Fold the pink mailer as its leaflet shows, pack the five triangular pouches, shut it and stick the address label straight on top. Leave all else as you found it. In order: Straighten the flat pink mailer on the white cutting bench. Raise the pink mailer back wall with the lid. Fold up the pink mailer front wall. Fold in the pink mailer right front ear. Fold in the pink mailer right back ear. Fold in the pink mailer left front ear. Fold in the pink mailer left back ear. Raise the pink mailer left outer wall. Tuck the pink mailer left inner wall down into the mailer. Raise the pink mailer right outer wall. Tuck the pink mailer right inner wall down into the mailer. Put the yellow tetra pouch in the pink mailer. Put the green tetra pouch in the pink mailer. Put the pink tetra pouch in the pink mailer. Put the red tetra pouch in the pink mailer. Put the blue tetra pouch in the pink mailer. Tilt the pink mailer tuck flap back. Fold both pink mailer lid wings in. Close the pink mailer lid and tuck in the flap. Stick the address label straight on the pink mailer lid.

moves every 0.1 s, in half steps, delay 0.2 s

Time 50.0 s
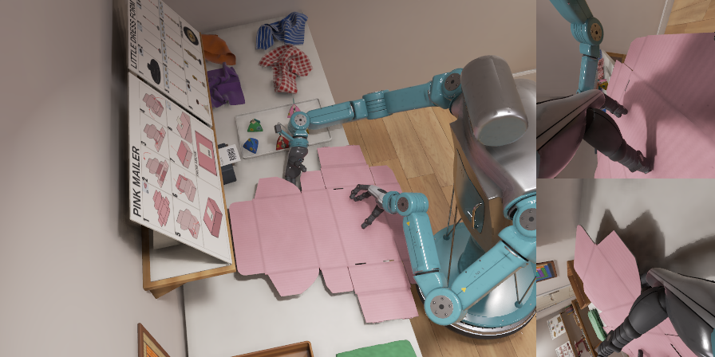C554 R487836489521476405463588470096t515488623i521605624m504606625e557831561 L534851470436576492516503401088t515506624i520405627m504401625e580832382

R532502511488492538500 L499530498i503490496
R534500510486492539500 Lt504499500i504491495
R532500511486486539500i499495502 Li504491495
R531500509488482538500i499494502 Lt506498501i505495495
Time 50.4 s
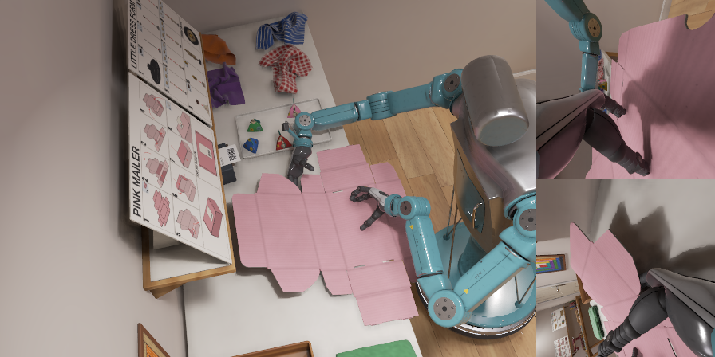C554 R492837490529476407449578464096t515488623i522609623m504607625e562835563 L534854470432573492516504401090t512506624i518402626m504401625e582835382

R528498509489480537500i499493502 Lt507498501
R526496508492480530500i499492502 Lt508497502i505499500
Ri499491503 Lt509497501i505501501
R507498500498494504500i499489503 Lt509497501i505503502
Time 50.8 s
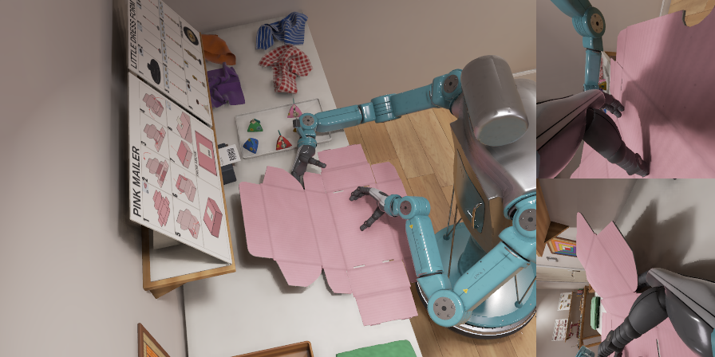C554 R499837493545478413434558452096t515488623i521609623m504607625e565838563 L534854470432573492516503401094t511507624i519396621m504401625e582835382

Ri499487504 Lt510497501i506503503
Ri499485504 Lt510497501
R498500501500500500500i499485504 L500502500500500500500t511496501i506504503
Ri499486503 Li505505503
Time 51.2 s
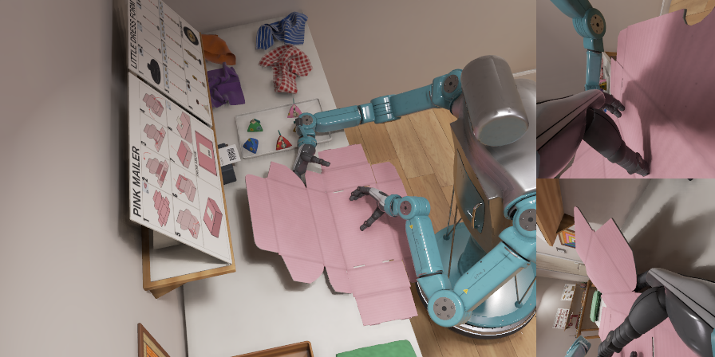C554 R501837494550481416433553448096t515488623i521607623m504606625e564838562 L534854470432573492515504401093t512507624i520396622m504401625e582835382

Li503506502
R503498498 L499510498t508496501i501506502
Li500507502
L498514497498498497500i500507502
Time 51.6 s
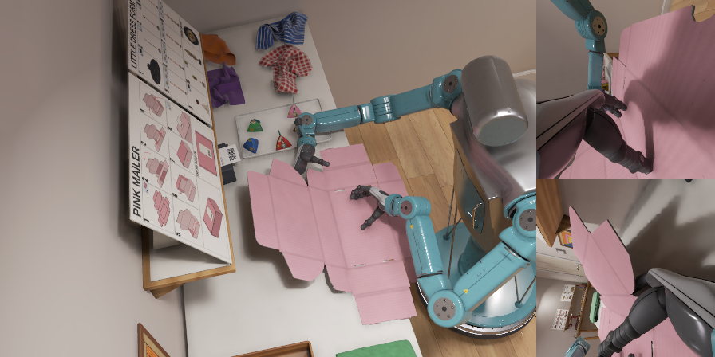C554 R500837494550481415432553448096t515488623i521598626m504606625e564838562 L534852470431572493515505401093t516507624i524397625m504401625e582835381

R508498498498496501500 L497526495497496495500t507495502i499508502
R515496498497492507500 L496534493498496492500
R526488501496486521500 L495534491498496492500t507494501
R534486503499484533500 Li502508501
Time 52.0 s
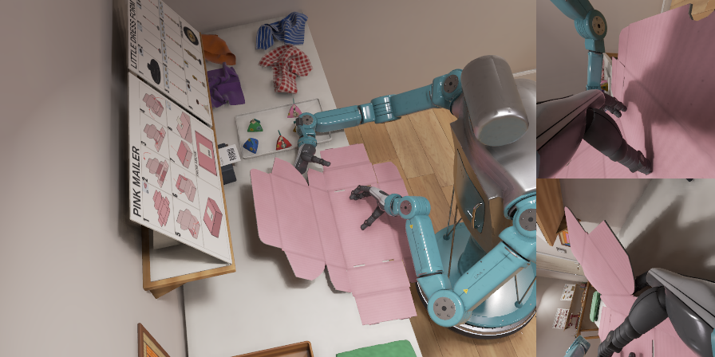C554 R501837494551481416432552447096t515488623i521597626m504606625e565838562 L534853471432573493515504401092t515507624i522399625m504401625e582835382

R541486506501486537500
R544488507504490537500i499493502
R545490506505492536500 Lt511493502i503510502
R547494505504494535500i499493501
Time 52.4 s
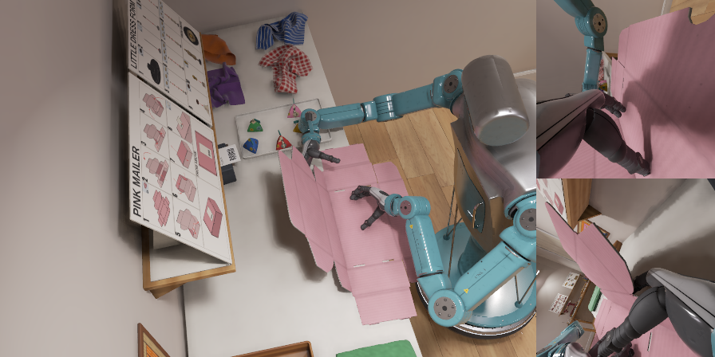C554 R509834495561494421427535441096t515488623i521597626m504606625e566839564 L534853471433574493515504401093t513507624i520398625m504401625e582835382

R548500506502496534500 Lt512492502i504511502
R548506506502496534500i499496500
R545512506502496534500 Lt513492502i504512503
R544516507502498534500i499497501
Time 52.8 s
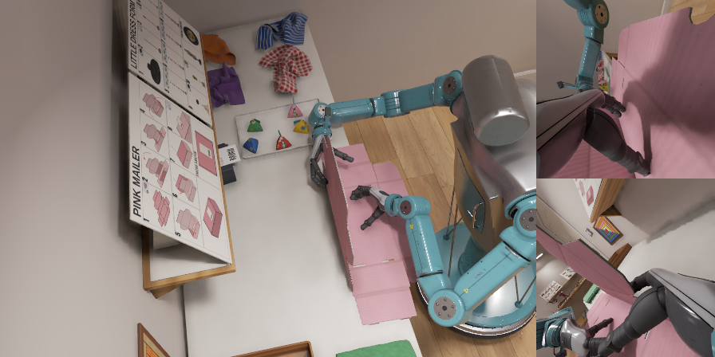C554 R519834497562513422421517441096t515488623i521595627m504606625e574841570 L534853471433574493515504401093t513507624i520398624m504401625e582835382

R540520509501498532500 Lt513491501i504513503
R537524508501498529500 Lt514491501
R535528505503498524500 Li504514502
R533528504503500517500i500496500
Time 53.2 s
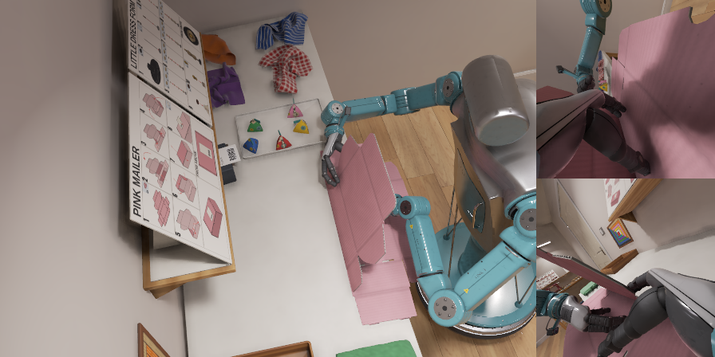C554 R528837498557529423420497440096t515488623i520597627m504606625e583844574 L534853471432573493515504401093t513507624i520398625m504401625e582835382

R518518503501500509500i500498500 L494532490496496493500t514490502
Ri500499500 Lt514489502i504515503
hold
Lt514489502i504516503
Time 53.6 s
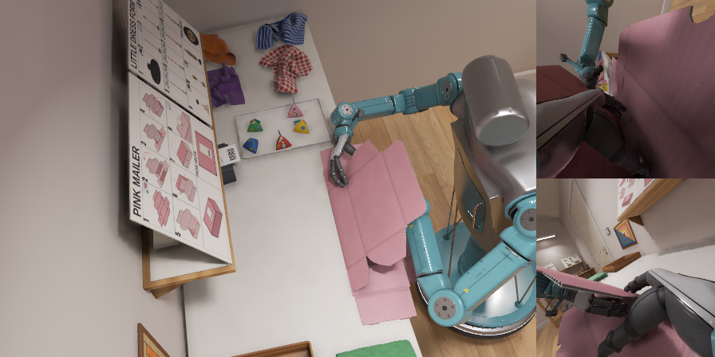C554 R534842499553537423421489440096t515488623i521597626m504607625e591846576 L534853471433574493515504401093t514507624i521398625m504401625e582835382

Li504517503
R492498498500498493500m500498500 Lt515489502
R461478493499498475500 Lt515488502i504518503
R430462488498500454500
R417468487498502445500 Li504519503
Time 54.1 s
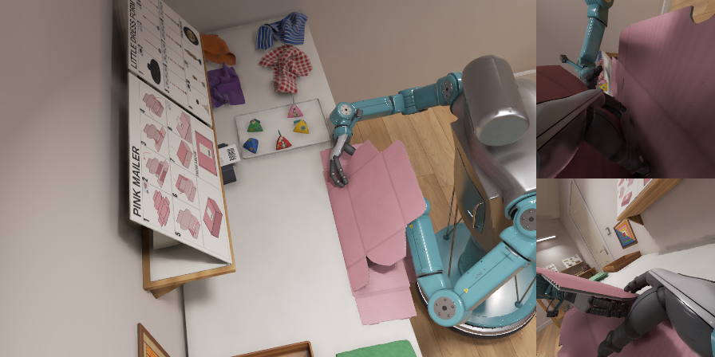C554 R533841499555534424421492439096t515488623i521597626m504607625e590846576 L534853471433574493515504401092t514507624i521398625m504401625e582835382

R419486485498502443500
R421500484502506441500m500501500 Lt515487502i503520503
R423510483507512442500
R423520481514516445500i500505499 Li503520503
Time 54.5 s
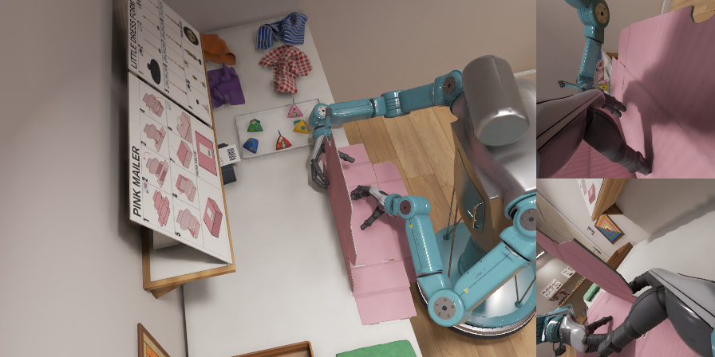C554 R516834496563509423423522440096t515488623i521596627m504606625e574841570 L534853471433574493515504401092t514507624i521398625m504401625e582835382

R428524492521518453500i501509498 Lt515487502i503520503
R448512538530514475500i501509498 Li503520503
R468496587537506496500 L495528487497496490500i503520502
R481486609539502507500 L489508474499498475500t515487502
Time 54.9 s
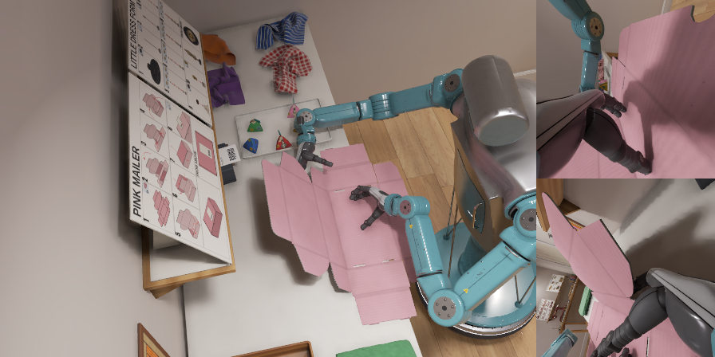C554 R501837494555495417432556452096t515488623i521602625m504607625e562835563 L534853470433574493515504401091t515507624i521400625m504401625e582835382

R488482605535502512500 L485486460500498461500
R496476586522502529500e519462556 L484468454503498454500i503511501
R501470567509502546500 L487452459506500455500t506501499i501498500
R507468554501502556500 L491442461507500456500t492508499i498485499
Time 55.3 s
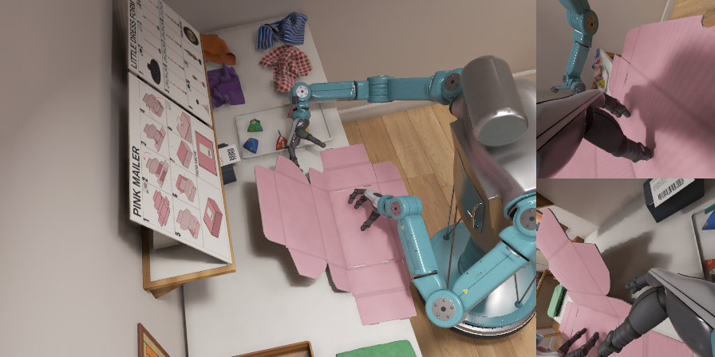C554 R498835516552520417427561469096t515488623i522606624m504607625e561825573 L532851465447585492517501401070t526494626i524418627m504401625e579830380

R506472545500502554500 L491448466505500462500t488511499i497484498
R502484527499502533500 L492468479504500476500t488509499i497488498
R501496509 L498490492501500490500
hold
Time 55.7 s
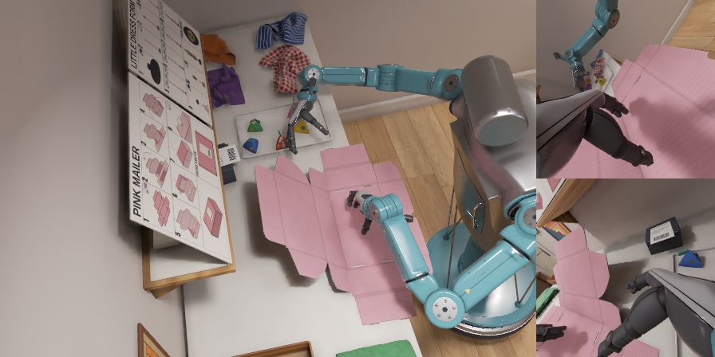C554 R498829527539540417409531472096t515488623i522606624m504607625e570822584 L531840458474596495516500401085t520503625i522404626m504401625e575819376

hold
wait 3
R503502501
hold
hold
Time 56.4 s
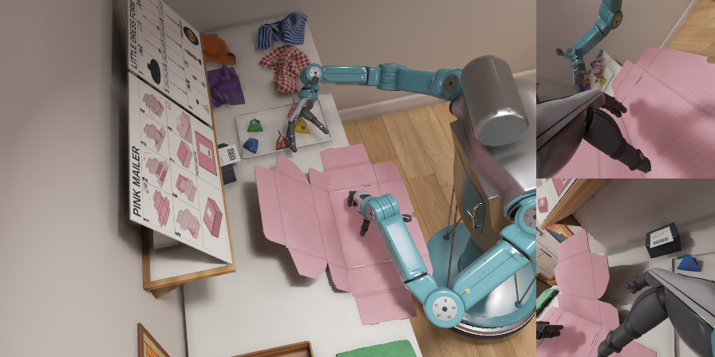C554 R498829527539540417409530472096t515488623i522606624m504607625e571823585 L531840457476597495516499401089t515505625i521401625m504401625e574818376

hold
B499500500
B490500498
B474501495
L504498502 B459502492
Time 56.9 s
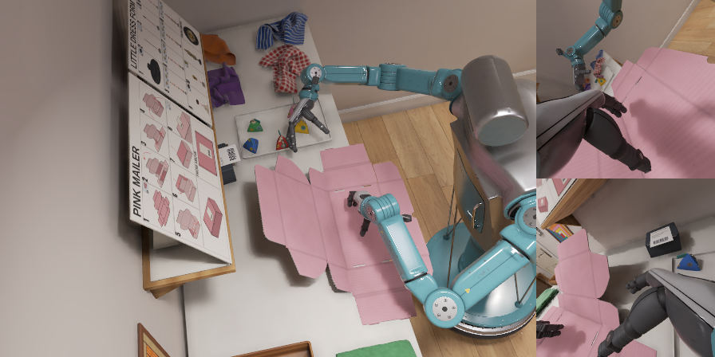C554 R499829528539540417409530472096t515488623i522606624m504607625e572823585 L531840457476597495516499401089t515505625i521401625m504401625e574818376

B451503490
B451503490
B457502492
B468501494
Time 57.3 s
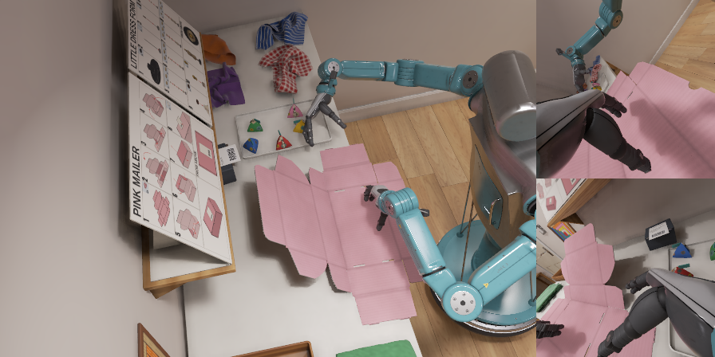C554 R516829533537540416408530474096t515488623i522606624m504607625e590823588 L547840462476597496514499401089t515505625i521401625m504401625e588818380

B484501497
hold
hold
hold
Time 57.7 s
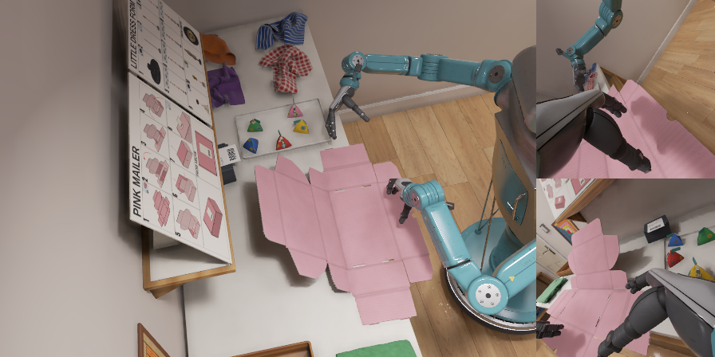C554 R532829537535540415407529476096t515488623i522606624m504607625e607823591 L561840466475597496512499401089t515505625i521401625m504401625e601818383

hold
hold
hold
R524508493499500526500t500504501i500496501m500496500 L453506484501500495500t500504499i500497500m500497500
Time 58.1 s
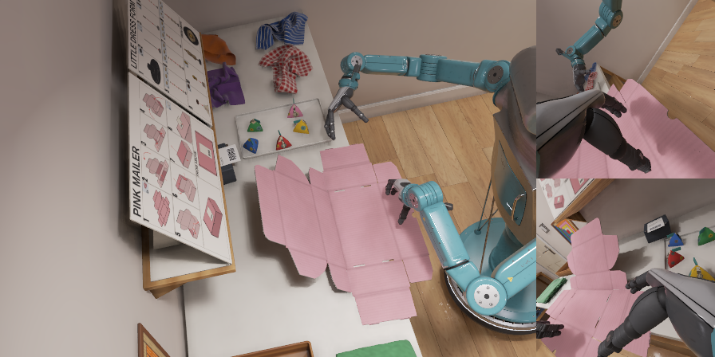C554 R531829537535540415408530476096t515488623i522606624m504607625e606823591 L560840466475597496512499401089t515505625i521401625m504401625e600818382

R548514487500502551500t500509501i500491501m500490500 L406510468503500489500
R561518485499502561500t500513501i500488501m500488500 L388512460503500486500i500498500
R560518483499502561500t500513500i500488500m500488500 L391516462502500487500t500501500
R559520481498502559500t500512500i500489500m500488500 L412536469501498490500
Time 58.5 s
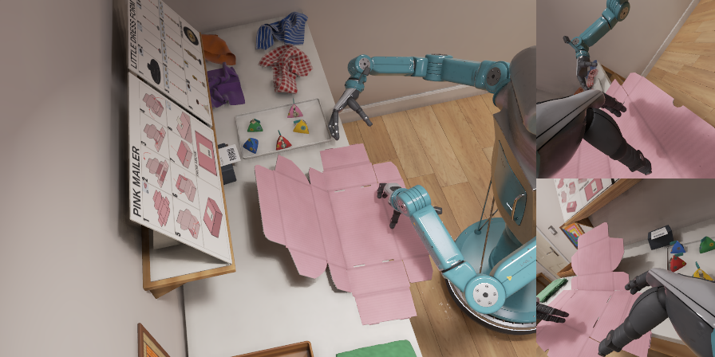C554 R536831535527546415404512476094t515492624i521600626m504602625e615826595 L551841462480598497512500401094t515508624i521398625m504398625e599816384

R560522483496500560500t500512500i500489500m500488500 L436554478501498495500
R561522485496500560500t500507500i500491500m500489500 L467552487501500497500
R560524480498502559500t500505500i500496500m500495500 L488538496
R561528461502502555500t500503500i500498500m500499500 L500534500
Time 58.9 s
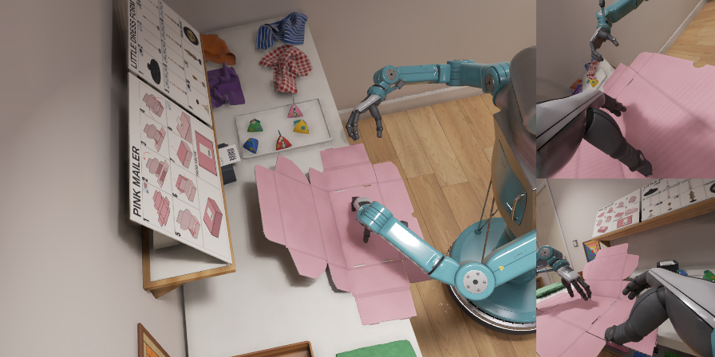C554 R547835531503553415408469477063t515508624i521585626m504586625e635837594 L532848456488599499513501401096t515509624i521398625m504398625e594815392

R560534441504502546500t501516498i499490499m500496499 L500538500
R559538420506504541500t499500500i500499500m500499500 L502536499
R557544408505504536500t500511499i500492499m500494500
R554544400507504535500t499494501i500504500m500500501 Lt501497501m500497501
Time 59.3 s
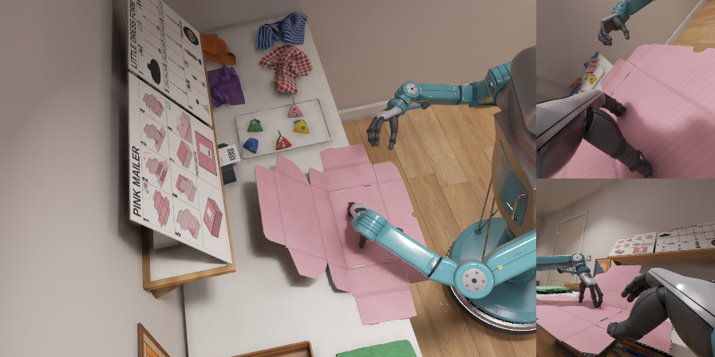C554 R560840523480550416427435478048t516516624i521578625m504581625e653851578 L531853456487599501512502401096t515510624i521398626m504399625e595817394

R549544399507506535500e564516415
R538544396508508533500e551504444 Li501498499
R525544397509512530500e531500463 Lt501496501m500496501
R503534415508512521500e501504483
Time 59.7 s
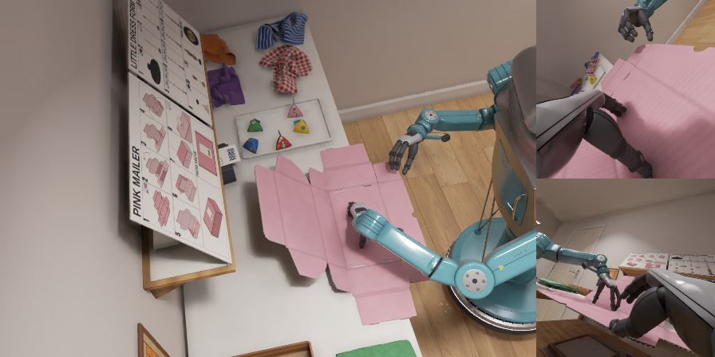C554 R571849503463547420446419477046t515517624i521577625m504578626e668858558 L531853456486599501512502401096t514511623i521399626m504399625e595817393

R483518436507510512500e474510499
R471508452e459514501 Lt501494502i500501500m500499501
R470502462e460512496 Lt501489503i500504501m500501501
R480492479e472506503 Lt501490503i500503501
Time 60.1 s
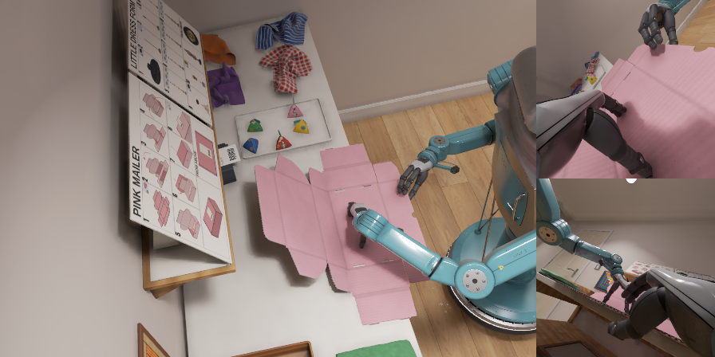C554 R572856485449544426458412477049t515515625i521579625m504579626e670859553 L531853456486599501512502401096t514511623i521400626m504399625e595817393

R491482493e483500515
R498472501497496499500e481498530 Lt501489503i500503501m500501501
R497460502496494500500 Lt501492502i500502501m500500501
R492452502495492499500 Lt501494502i500501501
